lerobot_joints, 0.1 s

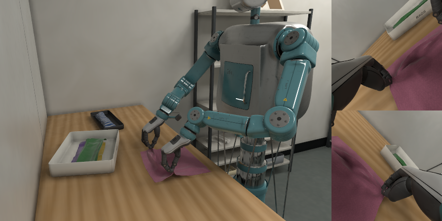R joints 36 26 -60 96 7 -71 61, 488 -120 39, 0 0 -100, 100 -2 0, 0, tips 16 45 122, 21 56 125, 4 52 123. L joints 37 25 -61 95 8 -70 60, 487 109 39, 0 0 -100, -100 2 0, 0, tips 15 -45 123, 19 -55 126, 4 -51 124. Torso joints 367. Base. Camera 832 919 532, -36 -89 -29, -93 38 -2
{"right_j1.pos": 35.7, "right_j2.pos": 25.7, "right_j3.pos": -59.7, "right_j4.pos": 95.7, "right_j5.pos": 7.1, "right_j6.pos": -71.3, "right_j7.pos": 61.4, "right_grip.pos": 0, "right_thumb_x.pos": 15.6, "right_thumb_y.pos": 45.3, "right_thumb_z.pos": 121.8, "right_index_x.pos": 20.9, "right_index_y.pos": 56.0, "right_index_z.pos": 124.9, "right_middle_x.pos": 4.0, "right_middle_y.pos": 52.3, "right_middle_z.pos": 123.3, "left_j1.pos": 36.6, "left_j2.pos": 25.1, "left_j3.pos": -60.8, "left_j4.pos": 95.3, "left_j5.pos": 8.1, "left_j6.pos": -70.3, "left_j7.pos": 59.8, "left_grip.pos": 0, "left_thumb_x.pos": 15.4, "left_thumb_y.pos": -44.8, "left_thumb_z.pos": 122.6, "left_index_x.pos": 19.3, "left_index_y.pos": -54.7, "left_index_z.pos": 125.5, "left_middle_x.pos": 4.2, "left_middle_y.pos": -50.8, "left_middle_z.pos": 123.5, "t1.pos": 367.0, "forward.pos": 0.0, "left.pos": 0.0, "turn_left.pos": 0.0}

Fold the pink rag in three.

{"right_j1.pos": 35.7, "right_j2.pos": 25.9, "right_j3.pos": -59.6, "right_j4.pos": 96.4, "right_j5.pos": 7.2, "right_j6.pos": -71.8, "right_j7.pos": 61.4, "right_grip.pos": 0, "right_thumb_x.pos": 17.7, "right_thumb_y.pos": 61.9, "right_thumb_z.pos": 114.3, "right_index_x.pos": 19.8, "right_index_y.pos": 39.8, "right_index_z.pos": 117.8, "right_middle_x.pos": 4.8, "right_middle_y.pos": 48.3, "right_middle_z.pos": 121.2, "left_j1.pos": 36.6, "left_j2.pos": 25.3, "left_j3.pos": -60.8, "left_j4.pos": 96.0, "left_j5.pos": 8.2, "left_j6.pos": -70.8, "left_j7.pos": 59.8, "left_grip.pos": 0, "left_thumb_x.pos": 17.7, "left_thumb_y.pos": -64.6, "left_thumb_z.pos": 113.4, "left_index_x.pos": 19.6, "left_index_y.pos": -36.5, "left_index_z.pos": 117.4, "left_middle_x.pos": 4.1, "left_middle_y.pos": -46.8, "left_middle_z.pos": 121.3, "t1.pos": 367.0, "forward.pos": 0.0, "left.pos": 0.0, "turn_left.pos": 0.0}
